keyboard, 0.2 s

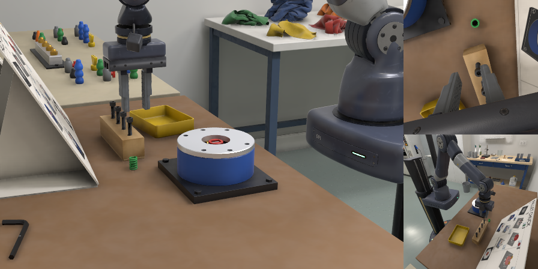R -126 359 1222, 0 100 0, -92 0 -39, 30. Base. Camera 1329, 0 33 95, 100 0 0

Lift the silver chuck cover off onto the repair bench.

> d34 r5 s16 z3
